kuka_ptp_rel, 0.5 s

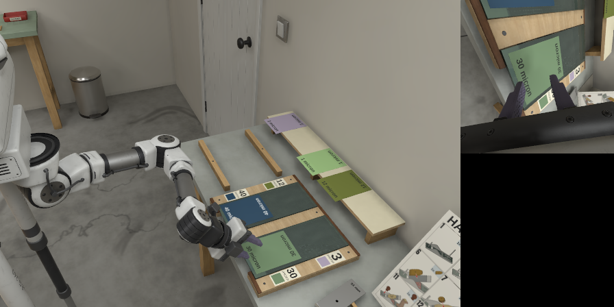R joints -24 78 89 123 -36 -101 -1, 715 -248 891, 69 0 -72, 72 0 69, 42. Torso joints 605. Base. Camera 415 -829 1732, 30 73 -62, 93 -37 1

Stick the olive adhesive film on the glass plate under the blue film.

PTP_REL {A1 -0.30, A2 0.21, A3 1.44, A4 -5.46, A5 0.84, A6 5.44, A7 2.31}
SET_torso({t1 -0.9})
